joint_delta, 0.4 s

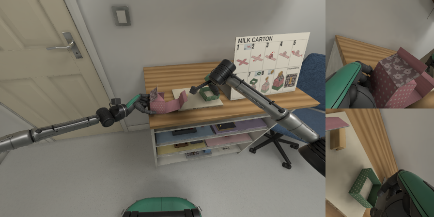R joints 53 44 -47 104 18 -87 20, 587 -275 74, 8 -53 -85, 99 15 0, 14, tips 15 26 125, 15 67 125, 6 43 74, -10 40 66, -21 39 59. L joints 65 51 -89 97 61 8 72, 538 25 29, 2 -91 -40, -99 5 -16, 45, tips 15 -7 124, 15 -91 126, 7 -43 70, -10 -41 62, -21 -40 56. Torso joints 240. Base. Head -2 41. Camera 140 -3 450, 67 -2 -74, -3 -100 0

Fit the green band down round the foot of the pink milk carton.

R486500496497490513509501t500500500i500500500m500500500r500500500l501500500 L500500500500500500500499t500499500i500500500m500500501r500500500l500500500 B500500500 E499500
